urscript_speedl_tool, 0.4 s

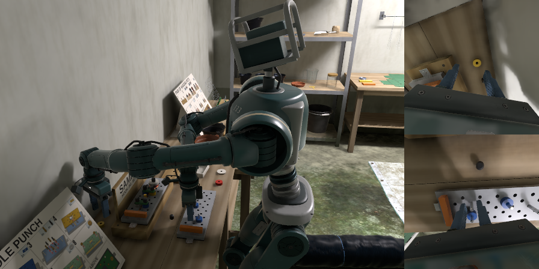R -59 738 960, 1 100 0, 1 0 100, 24. L -378 700 947, 0 100 -1, -76 0 65, 57. Base. Camera 781, -1 40 92, 100 2 0

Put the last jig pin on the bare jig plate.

speedl(in_tool([0.002, 0.000, -0.049, 0.00, 0.00, 0.00]), a=5) # right
rq_move(200) # right
speedl(in_tool([0.000, 0.000, 0.000, 0.00, 0.00, 0.00]), a=5) # left
rq_move(123) # left
set_base([0.000, 0.000, 0.000])
